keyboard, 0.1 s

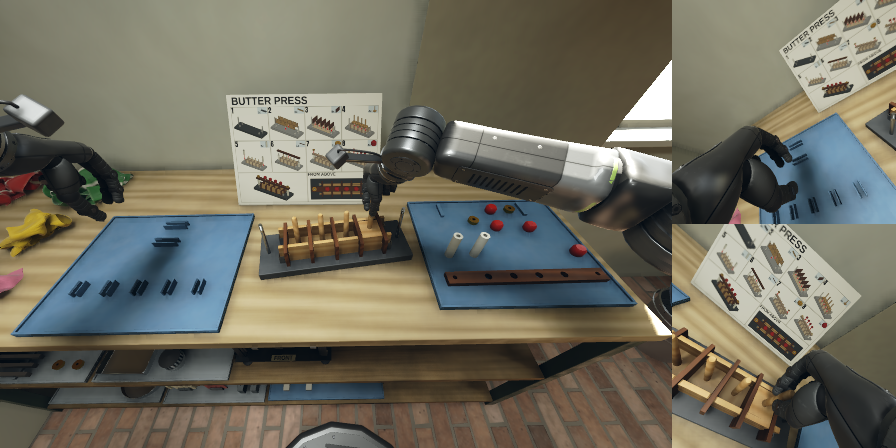R 73 363 406, -2 100 -4, -9 4 100, 4, tips 15 34 125, 24 52 125, 7 55 126, -10 41 60, -21 40 55. L -376 260 303, 0 100 0, 16 0 -99, 26, tips 15 -26 124, 24 -67 126, 7 -68 125, -10 -40 66, -21 -39 60. Base. Head 6 37. Camera 498, -1 72 70, 100 1 0

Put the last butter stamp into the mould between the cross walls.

R> f8 x4 L> x1
